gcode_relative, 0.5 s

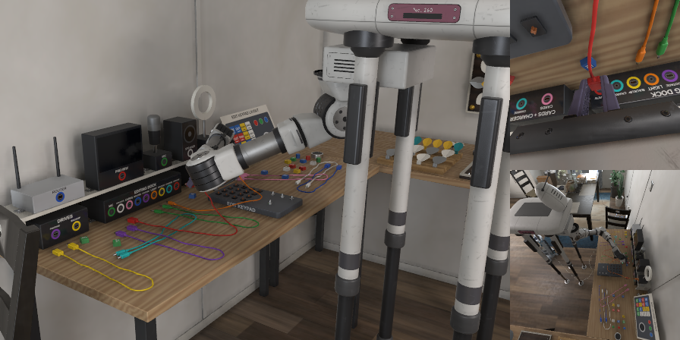R 816 -105 59, 57 0 -83, 0 100 -1, 19. Base. Camera -345 1243 665, 53 -79 -30, -83 -56 1

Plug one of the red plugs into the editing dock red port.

G91 G1 X15.7 Y-0.2 Z-10.6 A0.0 B0.0 C0.0 S0.0
